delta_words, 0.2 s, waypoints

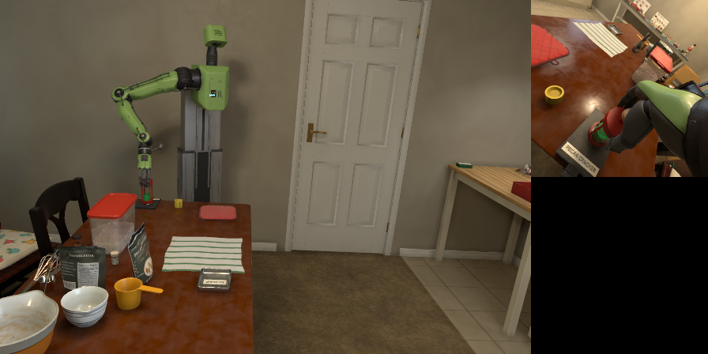R -564 642 2015, -2 100 4, 22 4 -98, 66, tips 15 6 125, 21 87 126, 4 87 126, -13 88 122. Base. Camera 773, 2 28 96, 100 -6 0

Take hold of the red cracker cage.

R left 1 up 1 away 4 tipnear 3 ccw 35 tipright 1 close 1t500500500i500500500m500500500 B500500500
